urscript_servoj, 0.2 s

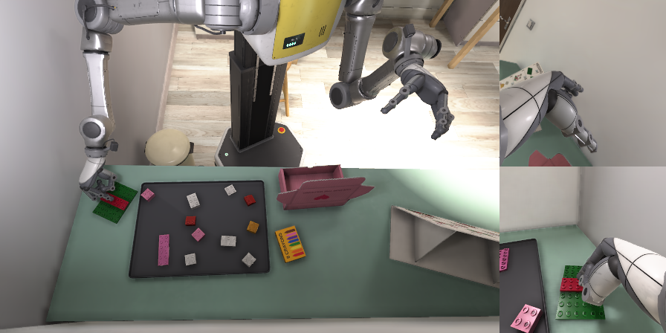R joints -61 55 13 93 -26 -5 144, 187 -737 50, 47 15 -87, 37 -93 3, 0, tips 23 49 88, 18 53 135, 7 47 85, -11 43 73. L joints 20 -7 3 144 -162 82 -112, 525 15 440, 47 -86 -20, -88 -46 -10, 104, tips 9 10 133, 25 -112 135, 6 -113 135, -11 -113 131. Torso joints 777. Base. Camera 677 -520 943, -38 25 -89, 47 88 5
servoj([-1.0616, 0.9582, 0.2279, 1.6316, -0.4553, -0.0893, 2.5177]) # right
rq_move(255) # right
set_thumb([0.023, 0.049, 0.088]) # right
set_index([0.018, 0.053, 0.135]) # right
set_middle([0.007, 0.047, 0.085]) # right
set_ring([-0.011, 0.043, 0.073]) # right
servoj([0.3566, -0.1139, 0.0440, 2.5111, -2.8246, 1.4259, -1.9601]) # left
rq_move(0) # left
set_thumb([0.009, 0.010, 0.133]) # left
set_index([0.025, -0.112, 0.135]) # left
set_middle([0.006, -0.113, 0.135]) # left
set_ring([-0.011, -0.113, 0.131]) # left
set_torso([0.777])
set_base([0.000, 0.000, 0.0000])

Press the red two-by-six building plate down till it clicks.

servoj([-1.0595, 0.9512, 0.2269, 1.6403, -0.4560, -0.1123, 2.5209]) # right
set_thumb([0.023, 0.047, 0.087]) # right
set_index([0.018, 0.052, 0.134]) # right
set_middle([0.007, 0.047, 0.081]) # right
set_ring([-0.011, 0.043, 0.071]) # right
set_base([0.000, 0.000, 0.0003])
